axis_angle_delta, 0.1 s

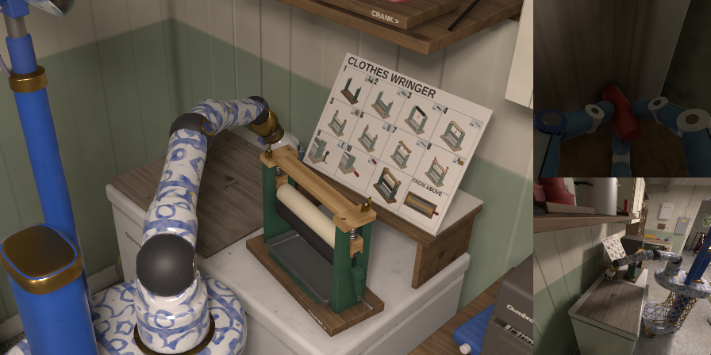R 697 283 62, 45 -27 -85, 74 -43 53, 22, tips 0 -17 146, 18 10 146, -17 9 146. Base. Camera -436 -832 1121, 55 62 -56, 74 -67 -1

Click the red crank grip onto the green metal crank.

position: 0.0 0.0 0.0; gripper: 0.8; thumb: 0.0 0.8 -0.4; index: -1.3 -0.7 -0.7; middle: 1.2 -0.5 -0.6
base: 0.0 0.0 0.0
